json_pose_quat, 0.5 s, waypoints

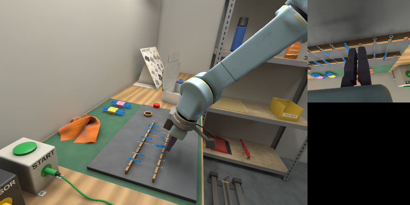R 480 -90 58, 29 -2 -96, -3 100 -3, 4. Base. Camera 451 318 364, 20 -90 -39, -96 -25 10
{"arm": {"position": [0.480, -0.090, 0.058], "rotation": [0.145, -0.015, 0.989, -0.011], "gripper": 0.004}, "base": [0.000, 0.000, 0.000]}

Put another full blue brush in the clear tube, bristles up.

{"arm": {"position": [0.489, -0.178, 0.166], "rotation": [-0.104, -0.131, 0.982, -0.090], "gripper": 0.000}}
